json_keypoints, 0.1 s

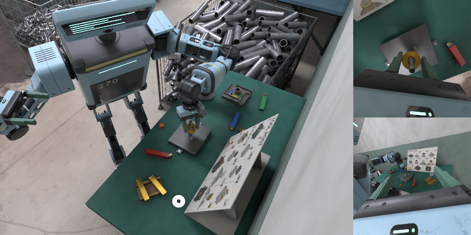R 290 -331 354, 52 85 -7, 85 -53 1, 110. L 454 191 90, 19 -4 -98, -16 -99 1, 48. Base. Camera 1042 -206 1003, -56 31 -76, 49 87 -1
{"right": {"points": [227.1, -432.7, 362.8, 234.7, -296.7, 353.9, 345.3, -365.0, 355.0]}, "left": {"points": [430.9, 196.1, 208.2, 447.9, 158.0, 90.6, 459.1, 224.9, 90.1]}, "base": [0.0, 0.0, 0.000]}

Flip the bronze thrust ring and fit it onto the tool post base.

{"right": {"points": [227.2, -432.7, 362.8, 234.9, -296.7, 353.9, 345.5, -365.0, 355.0]}, "left": {"points": [427.6, 196.8, 207.4, 448.4, 163.0, 90.6, 458.0, 220.0, 90.1]}, "base": [-0.2, 0.0, 0.000]}
